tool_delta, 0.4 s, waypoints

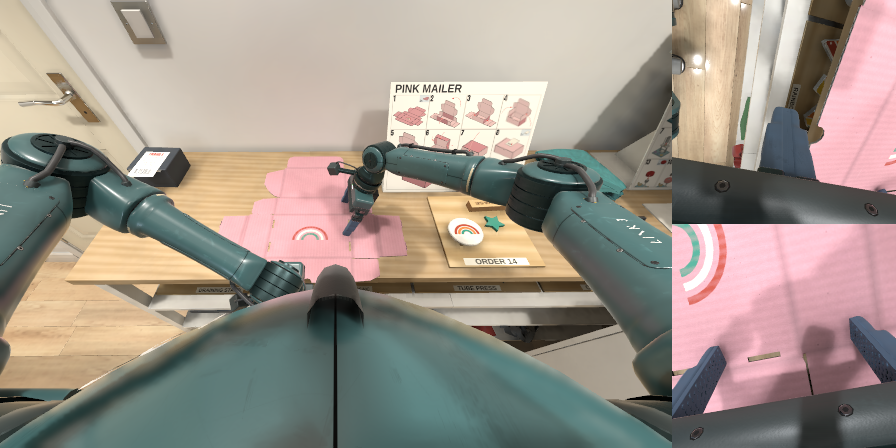R 30 536 441, -32 95 0, -1 0 100, 110. L -87 540 204, 0 96 29, 1 -29 96, 0. Base. Head 0 53. Camera 1373, 0 80 61, 100 0 0

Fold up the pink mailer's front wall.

R479490502501498500501 L482495515500500500501 B500500500 E500500
